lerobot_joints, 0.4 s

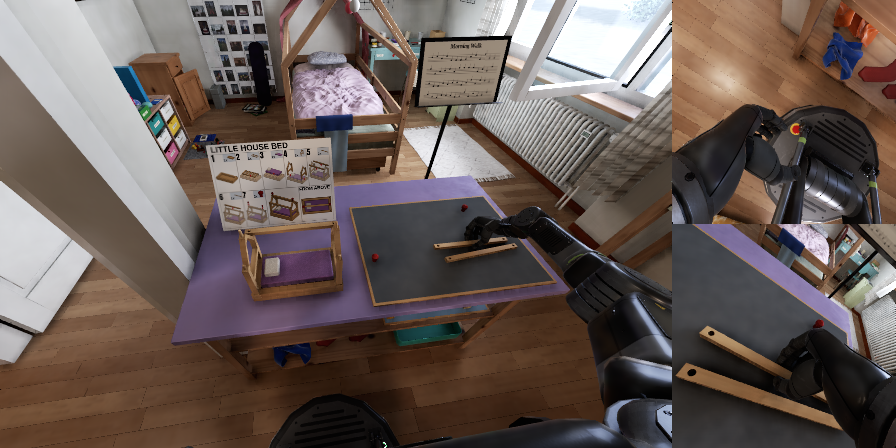R joints 48 51 -53 35 102 -40 -36, 541 -553 784, 0 12 -99, 100 -1 0, 22, tips 14 30 124, 22 65 126, 5 68 125, -12 65 122, -28 71 109. L joints -33 19 -3 71 57 -31 35, 68 258 510, -6 -76 -65, -42 -57 71, 60, tips 15 -9 124, 21 -84 126, 4 -84 125, -12 -85 122, -28 -87 109. Torso joints 345. Base. Head -8 46. Camera 73 -12 1438, 68 -10 -73, -14 -99 0
{"right_j1.pos": 47.8, "right_j2.pos": 50.5, "right_j3.pos": -53.1, "right_j4.pos": 34.6, "right_j5.pos": 101.7, "right_j6.pos": -39.9, "right_j7.pos": -35.5, "right_grip.pos": 22, "right_thumb_x.pos": 13.5, "right_thumb_y.pos": 30.2, "right_thumb_z.pos": 124.3, "right_index_x.pos": 21.5, "right_index_y.pos": 65.3, "right_index_z.pos": 125.6, "right_middle_x.pos": 4.8, "right_middle_y.pos": 68.3, "right_middle_z.pos": 124.9, "right_ring_x.pos": -12.1, "right_ring_y.pos": 64.8, "right_ring_z.pos": 122.1, "right_little_x.pos": -27.8, "right_little_y.pos": 71.2, "right_little_z.pos": 109.3, "left_j1.pos": -33.4, "left_j2.pos": 18.7, "left_j3.pos": -2.7, "left_j4.pos": 71.1, "left_j5.pos": 56.5, "left_j6.pos": -31.2, "left_j7.pos": 35.4, "left_grip.pos": 63, "left_thumb_x.pos": 14.8, "left_thumb_y.pos": -9.2, "left_thumb_z.pos": 124.2, "left_index_x.pos": 21.0, "left_index_y.pos": -84.5, "left_index_z.pos": 125.7, "left_middle_x.pos": 4.1, "left_middle_y.pos": -84.2, "left_middle_z.pos": 125.4, "left_ring_x.pos": -12.4, "left_ring_y.pos": -84.9, "left_ring_z.pos": 121.6, "left_little_x.pos": -27.9, "left_little_y.pos": -86.9, "left_little_z.pos": 109.0, "t1.pos": 345.2, "forward.pos": 0.0, "left.pos": 0.0, "turn_left.pos": 0.0, "pan.pos": -8.0, "tilt.pos": 46.0}

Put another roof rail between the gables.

{"right_j1.pos": 48.0, "right_j2.pos": 50.2, "right_j3.pos": -53.1, "right_j4.pos": 34.0, "right_j5.pos": 101.7, "right_j6.pos": -40.1, "right_j7.pos": -35.8, "right_grip.pos": 1, "right_thumb_x.pos": 14.9, "right_thumb_y.pos": 43.6, "right_thumb_z.pos": 122.8, "right_index_x.pos": 20.6, "right_index_y.pos": 54.8, "right_index_z.pos": 125.0, "right_middle_x.pos": 2.2, "right_middle_y.pos": 73.4, "right_middle_z.pos": 127.1, "right_ring_x.pos": -13.1, "right_ring_y.pos": 56.5, "right_ring_z.pos": 120.2, "right_little_x.pos": -27.7, "right_little_y.pos": 70.7, "right_little_z.pos": 109.3, "left_j1.pos": -33.4, "left_j2.pos": 18.7, "left_j3.pos": -2.7, "left_j4.pos": 71.2, "left_j5.pos": 56.3, "left_j6.pos": -31.2, "left_j7.pos": 35.6, "left_grip.pos": 63, "left_thumb_x.pos": 14.8, "left_thumb_y.pos": -8.9, "left_thumb_z.pos": 124.2, "left_index_x.pos": 21.0, "left_index_y.pos": -84.3, "left_index_z.pos": 125.6, "left_middle_x.pos": 4.1, "left_middle_y.pos": -84.0, "left_middle_z.pos": 125.4, "left_ring_x.pos": -12.5, "left_ring_y.pos": -84.7, "left_ring_z.pos": 121.6, "left_little_x.pos": -27.9, "left_little_y.pos": -86.9, "left_little_z.pos": 109.0, "t1.pos": 345.1, "forward.pos": -0.1, "left.pos": -0.1, "turn_left.pos": 0.0, "pan.pos": -8.0, "tilt.pos": 45.9}
